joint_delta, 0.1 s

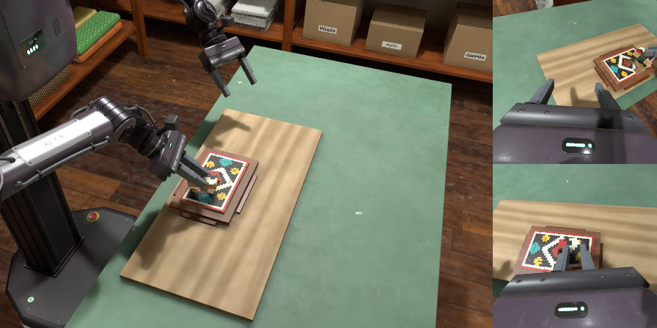R joints 70 41 -96 118 -38 -61 -56, 507 -46 909, 73 16 -67, 21 -98 -1, 20. L joints 57 92 -80 127 -19 -10 -99, 490 257 956, 66 -40 -64, -51 -86 1, 80. Torso joints 738. Base. Camera 829 -714 1668, -22 68 -70, 95 32 2

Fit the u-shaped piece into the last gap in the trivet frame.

R362403660455279359650494 L500501500501500500500500 B500500500
